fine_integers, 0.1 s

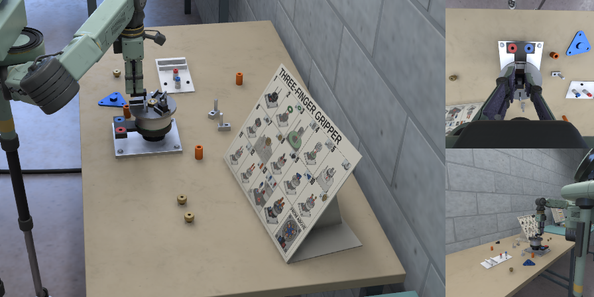R 502 55 180, 0 -1 -100, -26 97 0, 18. Base. Camera 825 -1555 1139, -4 81 -58, 100 7 3
50215,5484,17971,4109,-31109,86,1750,0,0,0

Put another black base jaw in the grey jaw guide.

50230,5508,16986,4033,-31142,24,966,-2,-11,-1
